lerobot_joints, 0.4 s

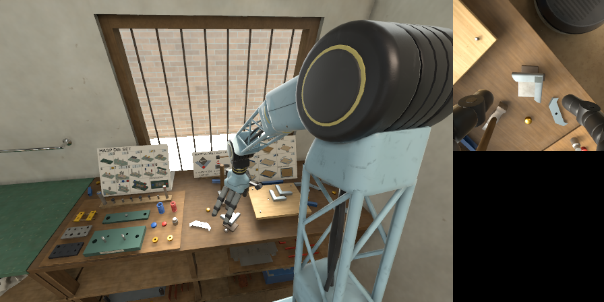R joints 9 10 12 126 -3 45 -124, 538 22 215, -1 0 -100, -64 77 1, 89, tips 0 -57 176, 30 125 157, 0 55 178, -30 125 157. Torso joints 446. Base. Head -12 33. Camera 26 185 837, 82 -18 -55, -21 -98 0
{"j1.pos": 8.7, "j2.pos": 10.2, "j3.pos": 12.3, "j4.pos": 125.6, "j5.pos": -3.2, "j6.pos": 45.1, "j7.pos": -124.0, "grip.pos": 58, "thumb_x.pos": 0.0, "thumb_y.pos": -57.5, "thumb_z.pos": 175.9, "index_x.pos": 30.3, "index_y.pos": 124.8, "index_z.pos": 156.7, "middle_x.pos": 0.0, "middle_y.pos": 54.8, "middle_z.pos": 178.3, "ring_x.pos": -30.3, "ring_y.pos": 124.8, "ring_z.pos": 156.6, "t1.pos": 446.2, "forward.pos": 0.0, "left.pos": 0.0, "turn_left.pos": 0.0, "pan.pos": -12.1, "tilt.pos": 33.5}

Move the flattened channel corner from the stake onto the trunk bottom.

{"j1.pos": 8.0, "j2.pos": 15.5, "j3.pos": 11.8, "j4.pos": 128.7, "j5.pos": -5.4, "j6.pos": 36.7, "j7.pos": -122.2, "grip.pos": 58, "thumb_x.pos": 0.0, "thumb_y.pos": -57.3, "thumb_z.pos": 176.1, "index_x.pos": 30.3, "index_y.pos": 124.2, "index_z.pos": 156.8, "middle_x.pos": 0.0, "middle_y.pos": 54.8, "middle_z.pos": 178.4, "ring_x.pos": -30.3, "ring_y.pos": 124.3, "ring_z.pos": 156.8, "t1.pos": 446.3, "forward.pos": 0.2, "left.pos": 0.0, "turn_left.pos": 0.0, "pan.pos": -12.2, "tilt.pos": 33.5}
